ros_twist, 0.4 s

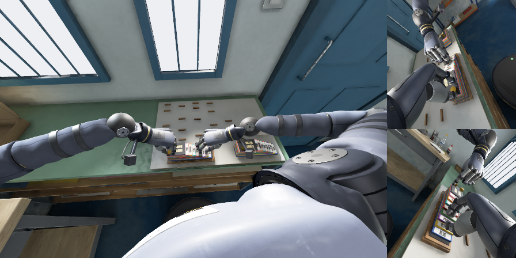R 336 -172 63, 12 32 -94, 31 89 34, 16, tips 15 32 124, 24 62 125, 6 62 125, -10 40 66, -21 39 59. L 368 -24 105, 0 0 -100, 18 98 0, 1, tips 11 -34 126, 24 -56 126, 7 -44 69, -10 -41 63, -21 -40 57. Base. Head -23 55. Camera 115 -28 598, 53 -22 -82, -39 -92 0

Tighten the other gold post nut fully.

right_twist: {linear: {x: 0.000, y: 0.000, z: -0.002}, angular: {x: 0.00, y: 0.00, z: 0.00}}
right_gripper: {position: 0.018}
right_thumb: {thumb_x: 0.000, thumb_y: 0.000, thumb_z: 0.000}
right_index: {index_x: 0.000, index_y: 0.000, index_z: 0.000}
right_middle: {middle_x: 0.000, middle_y: 0.000, middle_z: 0.000}
right_ring: {ring_x: 0.000, ring_y: 0.000, ring_z: 0.000}
right_little: {little_x: 0.000, little_y: 0.000, little_z: 0.000}
left_twist: {linear: {x: 0.000, y: 0.000, z: 0.000}, angular: {x: 0.00, y: 0.00, z: 0.00}}
left_gripper: {position: 0.006}
left_thumb: {thumb_x: 0.004, thumb_y: 0.019, thumb_z: 0.001}
left_index: {index_x: -0.005, index_y: -0.020, index_z: -0.001}
left_middle: {middle_x: 0.000, middle_y: 0.000, middle_z: 0.000}
left_ring: {ring_x: 0.000, ring_y: 0.000, ring_z: 0.000}
left_little: {little_x: 0.000, little_y: 0.000, little_z: 0.000}
cmd_vel: {linear: {x: 0.000, y: 0.000}, angular: {z: 0.000}}
head: {pan: 0.00, tilt: 0.00}
